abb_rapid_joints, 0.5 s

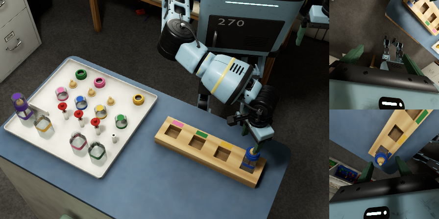R joints 116 1 -108 71 104 -75 129, 514 39 970, 1 0 -100, -88 -48 -1, 62. L joints 132 53 -71 134 127 -105 89, 273 208 1197, 0 0 -100, 0 -100 0, 110. Torso joints 470. Base. Camera 1187 -163 2019, -59 -7 -81, -12 99 0
T_ROB_R: MoveAbsJ [116.4,0.5,-108.5,71.3,103.6,-75.5,128.8], vmax, fine, tool0;
T_ROB_R: g_MoveTo 61.9;
T_ROB_L: MoveAbsJ [131.6,52.6,-71.4,133.8,127.1,-104.8,88.7], vmax, fine, tool0;
T_ROB_L: g_MoveTo 110.0;
Set_torso [469.8];
Set_base [0.0,0.0,0.0];

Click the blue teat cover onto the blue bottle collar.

T_ROB_R: MoveAbsJ [121.0,20.6,-112.4,96.2,100.2,-71.3,126.0], vmax, fine, tool0;
T_ROB_L: MoveAbsJ [131.8,52.5,-71.4,133.8,127.2,-104.9,88.8], vmax, fine, tool0;
